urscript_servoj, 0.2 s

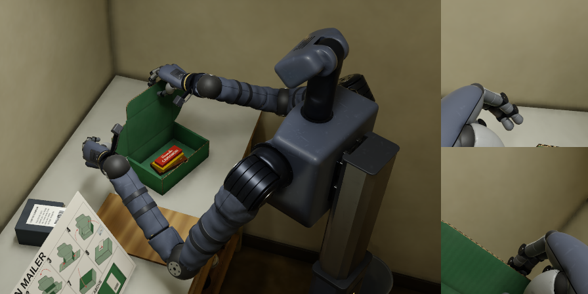R joints 49 15 -52 108 -8 -81 54, 630 -24 275, 58 2 -82, 82 3 58, 17, tips 15 30 124, 24 61 125, 6 63 125, -10 40 66, -22 39 60. L joints 17 20 -1 106 37 -58 56, 627 204 196, 40 -75 -53, -88 -47 0, 36, tips 15 -21 124, 23 -72 126, 6 -73 125, -10 -40 66, -21 -39 60. Torso joints 779. Base. Camera -499 1075 1486, 45 -58 -68, -76 -64 4
servoj([0.8580, 0.2678, -0.9156, 1.8868, -0.1431, -1.4055, 0.9406]) # right
rq_move(211) # right
set_thumb([0.015, 0.030, 0.124]) # right
set_index([0.024, 0.061, 0.125]) # right
set_middle([0.006, 0.063, 0.125]) # right
set_ring([-0.010, 0.040, 0.066]) # right
set_little([-0.022, 0.039, 0.060]) # right
servoj([0.3022, 0.3424, -0.0143, 1.8484, 0.6436, -1.0172, 0.9791]) # left
rq_move(159) # left
set_thumb([0.015, -0.021, 0.124]) # left
set_index([0.023, -0.072, 0.126]) # left
set_middle([0.006, -0.073, 0.125]) # left
set_ring([-0.010, -0.040, 0.066]) # left
set_little([-0.021, -0.039, 0.060]) # left
set_torso([0.779])
set_base([0.000, 0.000, 0.0000])

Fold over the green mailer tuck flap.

servoj([0.8286, 0.2828, -0.9322, 1.9103, -0.2100, -1.3722, 0.9725]) # right
rq_move(229) # right
set_thumb([0.015, 0.033, 0.124]) # right
set_index([0.024, 0.056, 0.125]) # right
set_middle([0.006, 0.059, 0.125]) # right
set_ring([-0.010, 0.041, 0.065]) # right
servoj([0.3031, 0.3422, -0.0163, 1.8488, 0.6419, -1.0189, 0.9775]) # left
rq_move(157) # left
set_thumb([0.015, -0.020, 0.125]) # left
set_middle([0.006, -0.073, 0.126]) # left
set_base([0.000, 0.000, 0.0005])
